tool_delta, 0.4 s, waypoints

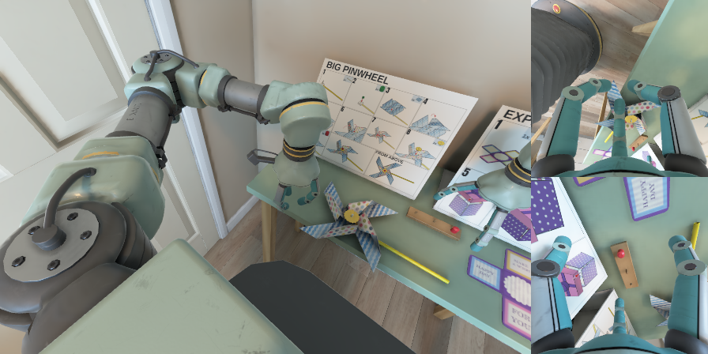R 503 498 307, 0 100 0, -99 0 -13, 142, tips 0 -80 147, 70 41 147, -70 41 147. L 61 453 331, 0 100 0, -30 0 95, 28, tips 0 22 146, 19 -11 147, -19 -11 147. Base. Camera 578, 0 75 66, 100 0 0

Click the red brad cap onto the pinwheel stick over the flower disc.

R500500502500500500486t500513500i491495500m509495500 L500500500500500500501t500500500i500500500m500500500 B500500500
